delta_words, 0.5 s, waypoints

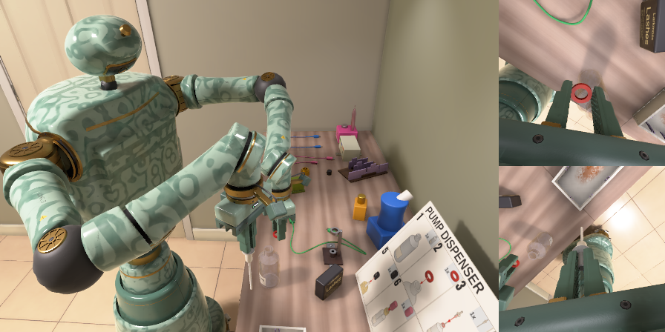R -30 463 473, -1 100 0, -60 0 -80, 7. L 43 606 661, 0 100 0, 31 0 -95, 25. Base. Camera 755, -3 52 86, 100 6 0

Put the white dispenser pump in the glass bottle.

R right 3 up 1 near 40 cw 3 close 2 L left 24 up 15 near 31 cw 13 close 2 B500500500
